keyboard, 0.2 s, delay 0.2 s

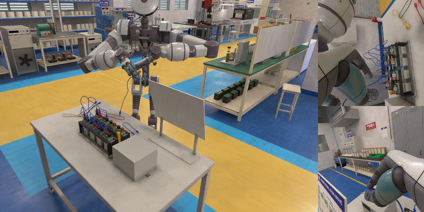R -127 457 1351, 62 63 -45, -31 -33 -89, 0, tips 21 42 153, 24 69 156, 9 56 78. L -131 534 1533, 0 66 -75, 100 1 0, 17, tips 21 -32 153, 23 -84 155, 9 -54 93. Base. Camera 920, 1 44 90, 100 -3 0

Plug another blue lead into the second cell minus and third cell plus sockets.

R> a15 r40 w17 k1 q3 j2 L> a27 f4 s7 k1 e1 x1
